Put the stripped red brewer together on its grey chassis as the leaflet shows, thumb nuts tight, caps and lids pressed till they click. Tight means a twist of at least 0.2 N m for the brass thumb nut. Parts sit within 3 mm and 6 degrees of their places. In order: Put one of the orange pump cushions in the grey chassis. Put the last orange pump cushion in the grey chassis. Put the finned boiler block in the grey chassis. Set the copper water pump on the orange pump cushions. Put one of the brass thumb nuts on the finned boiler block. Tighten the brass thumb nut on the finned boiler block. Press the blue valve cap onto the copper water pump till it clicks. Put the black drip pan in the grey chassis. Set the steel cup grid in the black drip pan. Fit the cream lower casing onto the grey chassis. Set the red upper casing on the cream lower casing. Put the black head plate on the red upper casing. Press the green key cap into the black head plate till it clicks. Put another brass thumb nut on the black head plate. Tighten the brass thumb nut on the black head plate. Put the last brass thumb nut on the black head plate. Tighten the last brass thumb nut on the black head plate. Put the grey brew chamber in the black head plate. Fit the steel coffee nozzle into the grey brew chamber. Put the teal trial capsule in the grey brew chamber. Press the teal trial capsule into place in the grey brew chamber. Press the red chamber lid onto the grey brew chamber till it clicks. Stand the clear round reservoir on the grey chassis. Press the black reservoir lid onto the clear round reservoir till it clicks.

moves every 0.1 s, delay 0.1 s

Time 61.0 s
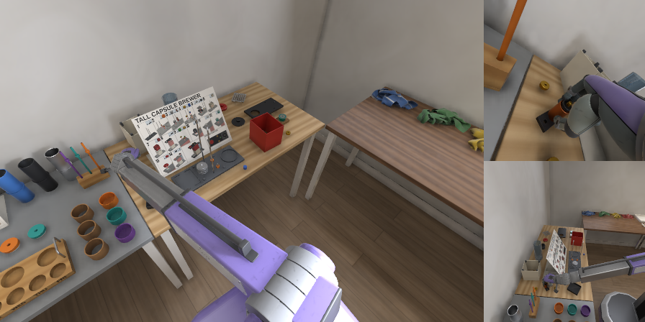C549 R370718434493597523471476593022t515527622i523565623m506563623r492529569l483530559e403669382

R501496500r500500496l500501498
R501486500
R501473500
R501459499t502525490i499488497m499487494r500501497
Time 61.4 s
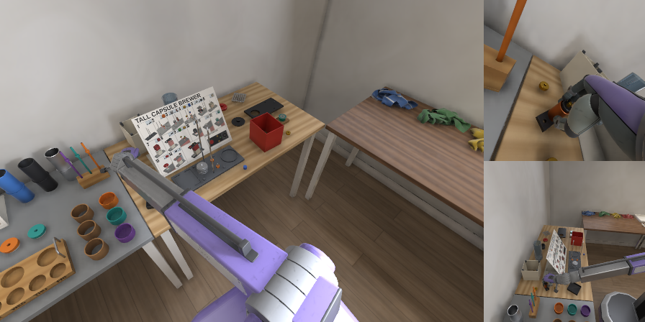C549 R370715434493597523471476593022t516527622i523564622m506563623r492528565l483531556e404664382

R501450499t502527489i499487497m499486494
R501445500t502529488i498486497m499485494
R502443500l501500501
R503442500t503529488
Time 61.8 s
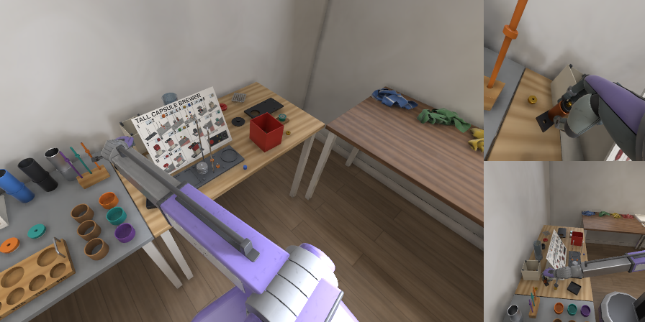C549 R370694434493597524471475593021t515527622i524564623m506562623r492529564l483531556e404645381

R505442500500499500500i498487496
R506443500
R506442500500499500500
R505442500
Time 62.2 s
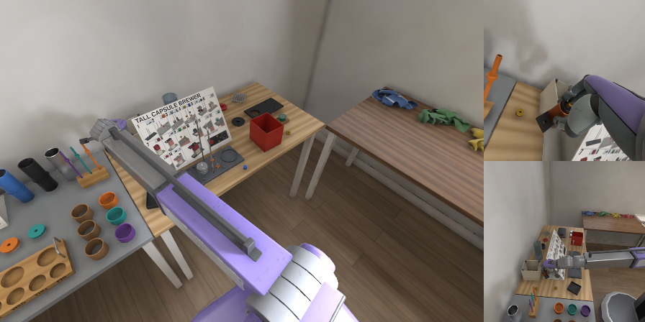C549 R372670434493597523470476592021t515527622i524563623m506562623r492529564l483531556e406625381

R506442500500499501500
R506443500500498501500
R506443501
R508443501501498500500
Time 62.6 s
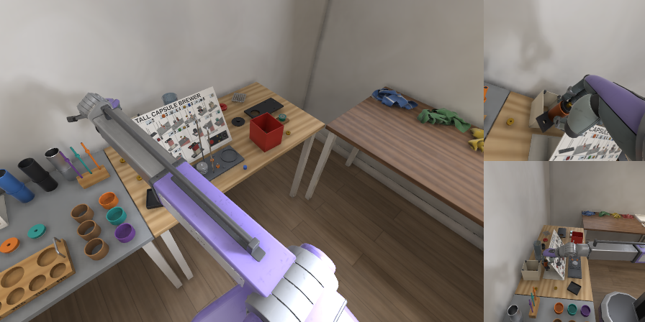C549 R373649434492597523469476592021t515527622i524563623m506562623r492529564l483531556e408609381

R511443500500497500500
R515445500500497500500
R520448501500495500500
R535463501500491500500
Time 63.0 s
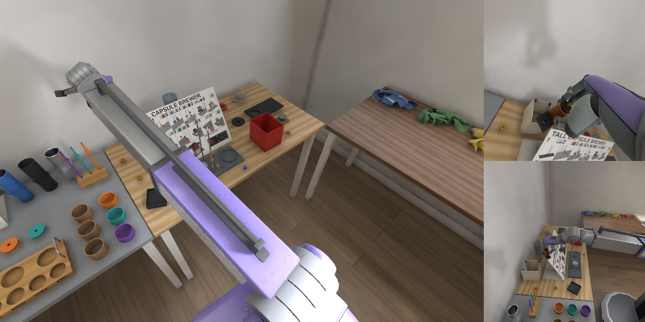C549 R377626435491597523465476591021t515527622i524563623m506562623r492529564l483531556e413589382

R549480501500488500500
R558489502500486500500
R558491502500485500500
R558491503500485500500
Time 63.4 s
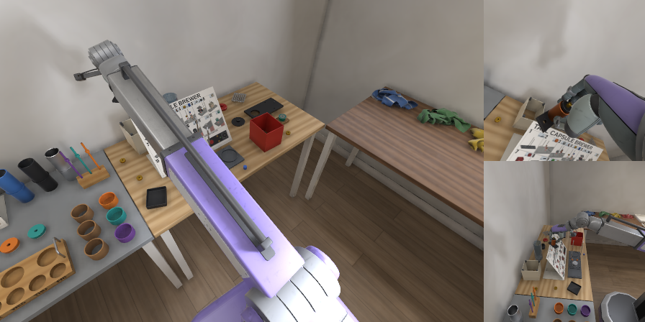C549 R395615435488597521451476584021t515527622i524563623m506562623r492529564l483531556e433580384

R557490503500486500500
R558491502500486500500
R558491502499485500500
R557491502499485500500
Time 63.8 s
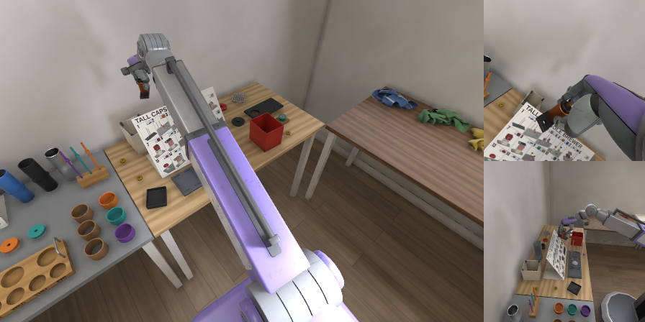C549 R421611436483597518432475569021t515527622i524563623m506562623r492529564l483531556e466577390

R558491503499485500500
R558492502500485500500
R557493502500485500500
R557495502499486499500
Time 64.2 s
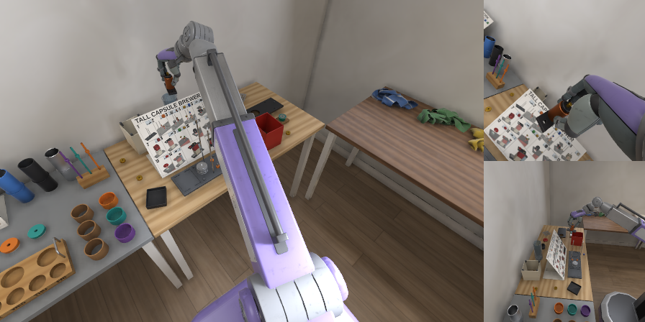C549 R442608437480597515420475554021t515527622i524563623m506562623r492529564l483531556e484575395

R555501503499486499500
R541519502499490500500
R526538501499494500500
R513550500499496499500
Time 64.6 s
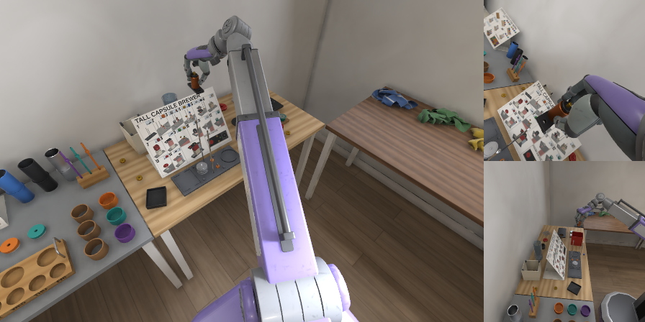C549 R464613437477597511411475537021t515527622i524563623m506562623r492529564l483531556e506582402

R506553500
R504554499
R504555499
R504554499500499500500
